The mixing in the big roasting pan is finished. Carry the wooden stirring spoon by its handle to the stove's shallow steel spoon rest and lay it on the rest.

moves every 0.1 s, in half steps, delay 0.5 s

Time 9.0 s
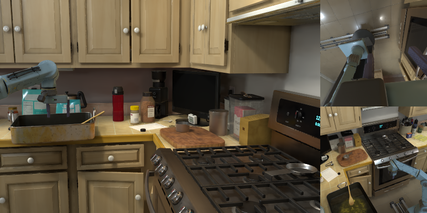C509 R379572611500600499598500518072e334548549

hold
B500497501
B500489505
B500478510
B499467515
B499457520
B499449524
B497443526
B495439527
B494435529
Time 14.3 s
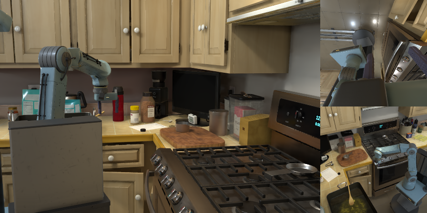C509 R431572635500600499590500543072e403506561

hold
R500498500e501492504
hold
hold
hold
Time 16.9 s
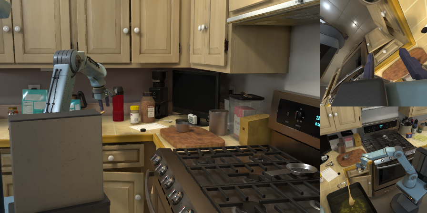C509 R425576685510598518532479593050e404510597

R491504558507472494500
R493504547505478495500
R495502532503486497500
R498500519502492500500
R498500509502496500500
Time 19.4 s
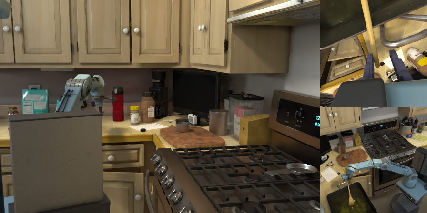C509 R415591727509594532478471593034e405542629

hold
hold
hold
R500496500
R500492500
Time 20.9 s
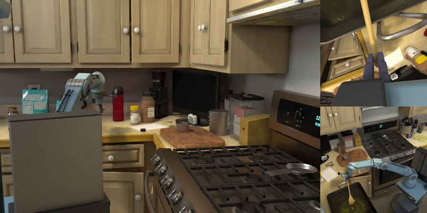C509 R416586727508594532478470593009e406542629

R499484443497534513500
R499490443496536509500
R499492445498536507500
R497492445498536507500
R499492443498536507500
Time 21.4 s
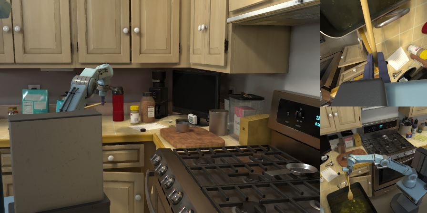C509 R418574721488594532495467594009e413536624

R499494443496536507500
R497492443496536507500
R499492445498534507500
R498494449498532507500
R498494457498526507500
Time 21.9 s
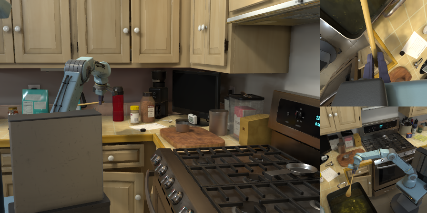C509 R418571705490594534530470591009e411518607

R499496471497518505500
R500498482499512502500
hold
R500500498
hold
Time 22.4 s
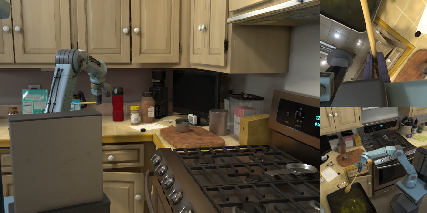C509 R418569690495594534560475576009e406508593

hold
hold
B500501496
B500501489
B500500482
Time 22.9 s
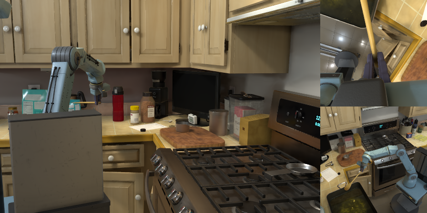C509 R418569686497594533568478570009e405506589

B500499474
B500500466
B500500459
B500500453
B500500447
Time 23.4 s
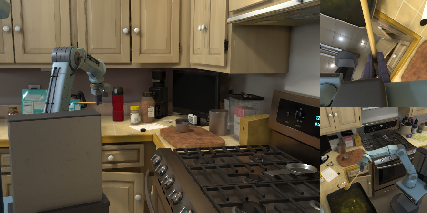C509 R419569685497594533568478569009e405506589

B500500441
B500500435
B500500431
B500500427
B500500424
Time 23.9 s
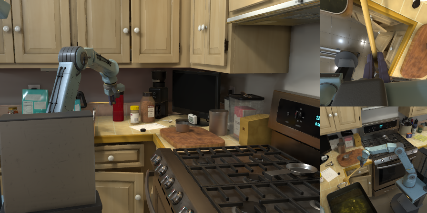C509 R441569682502594533577478560009e413506589

B500500422
B500500418
B500500417
B500500417
B500500416
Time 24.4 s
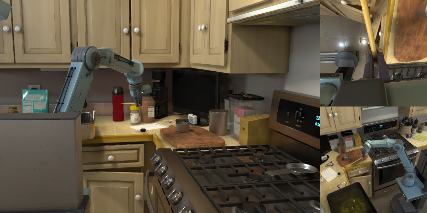C509 R477569668510594532590478538009e428506585

B500500417
B500500419
B500500421
B500500425
B500500429
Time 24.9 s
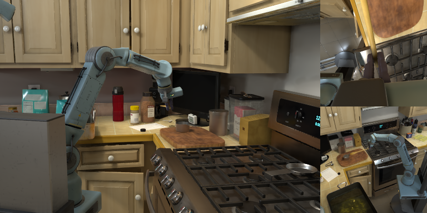C509 R516569640519594527597478510009e444506575

B500500433
B500500437
B500500441
B500500448
B500500455
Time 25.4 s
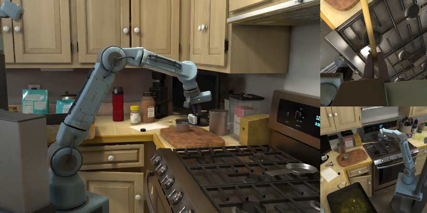C509 R545569601526594520595478480009e456506561

B500500462
B500500468
B500500475
B500500483
B500500491
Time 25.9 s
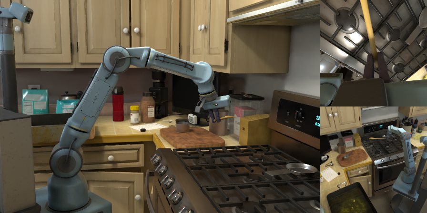C509 R557569567530594514588478458009e462506549

hold
hold
R505506495500504500500
R510514489501508498500
R521526483503516497500
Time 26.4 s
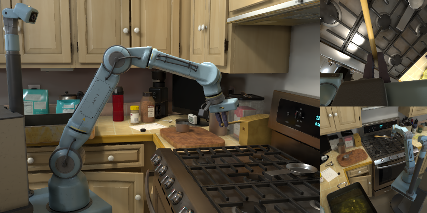C509 R561569550532594510583478449009e464506542

R527536475505522495500
R535548467504528493500
R540552462504532493500
R544556461504534493500
R544558461504534493500
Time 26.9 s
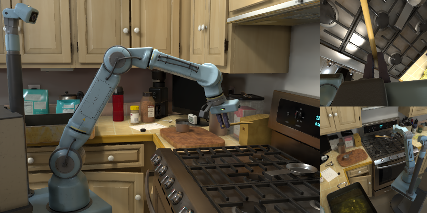C509 R562570548533594509581477446009e465506542

R542558461506534492500
R542562459506534492500
R538566462504530493500
R532566470505526495500
R524558480503520495500
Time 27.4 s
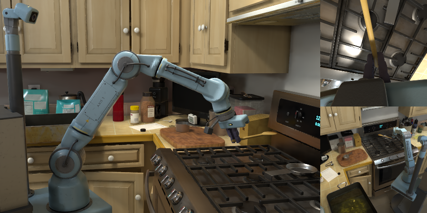C509 R572583539539592504562476425009e473511542

R515548486501512498500
R505534495500506498500
R501522498
R500510500
hold
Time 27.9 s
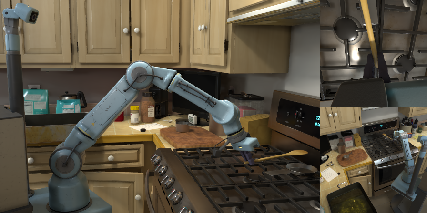C509 R582600529545589496536478410009e485521543

hold
hold
R499500502500498500500
R495504505
R493506506500498500500
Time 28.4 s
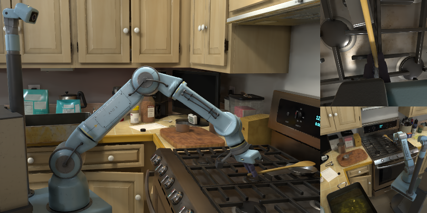C509 R584609527546589493530477407009e490525544

R495508505500496500500
R497510503
R498510500
R500510500
R500498500
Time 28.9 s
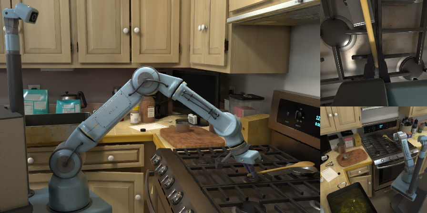C509 R584609528546589494531477408009e489525543

R500498498
hold
hold
hold
hold
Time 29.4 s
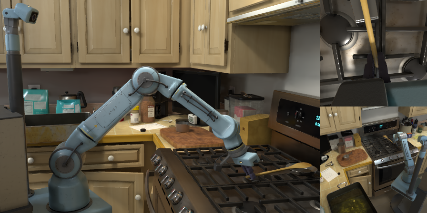C509 R583611529547588495533477408009e489525543

R500500500500500500527
hold
hold
hold
hold
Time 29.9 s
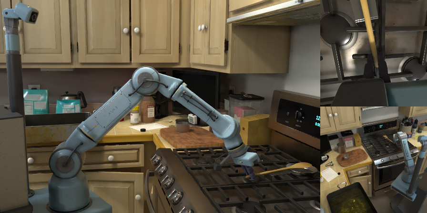C509 R583611528546589494533477408009e489525543

hold
R500498500
R497490505
R492478510
R486454510
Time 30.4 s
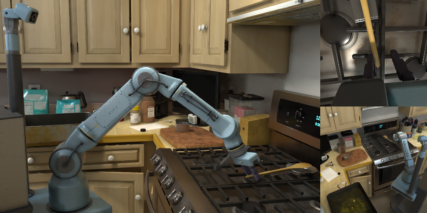C509 R583611528546589494533477408036e489525543

R477434508
R463426501
R453428493
R454440488
R461454491
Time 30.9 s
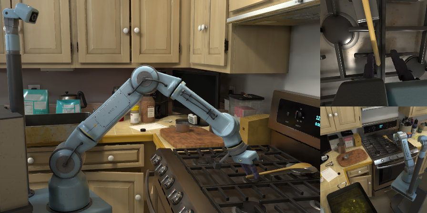C509 R582609530546589494533477408036e488523544

R474468494
R485482497
R496494499
hold
R500500500
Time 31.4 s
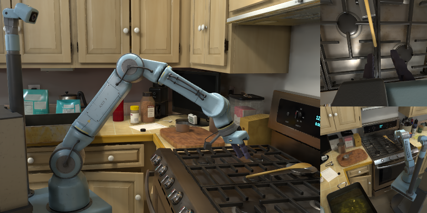C509 R572591529546588494532477408036e475512544

hold
R500500500
hold
hold
hold
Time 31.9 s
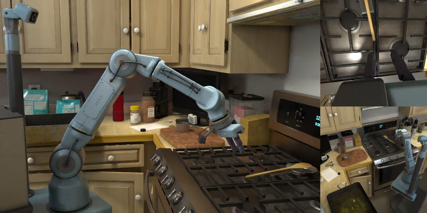C509 R568586528546589494533477408036e470509543

hold
hold
hold
hold
hold
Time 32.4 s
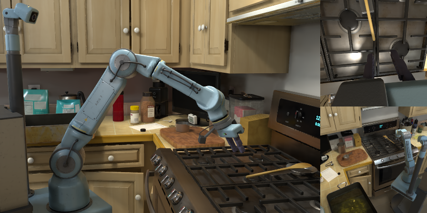C509 R568586528546589494533477408036e470509543

hold
hold
hold
hold
hold
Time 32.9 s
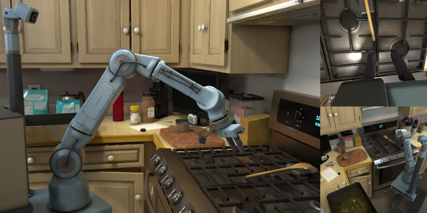C509 R568586528546589494533477408036e470509543

hold
hold
hold
hold
hold
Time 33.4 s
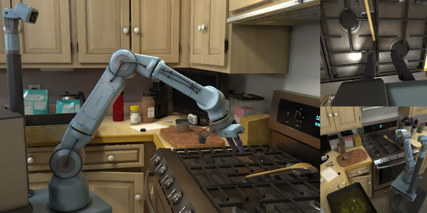C509 R568586528546589494533477408036e470509543

done
